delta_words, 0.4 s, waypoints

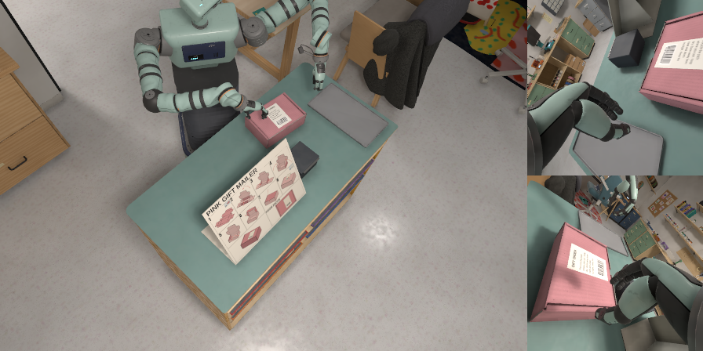R 34 1273 935, 13 99 1, 99 -13 9, 44, tips 13 11 104, 18 67 106, 4 68 105. L 289 1245 1091, -1 99 12, -20 -12 97, 17, tips 13 -24 105, 17 -54 105, 3 -54 105. Base. Camera 2239, 5 89 46, 100 -5 0

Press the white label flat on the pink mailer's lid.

R left 52 up 15 near 68 cw 5 tipleft 2t500500500i500500500m500500500 L away 1 open 1t500500500i500500500m500500500 B500500500
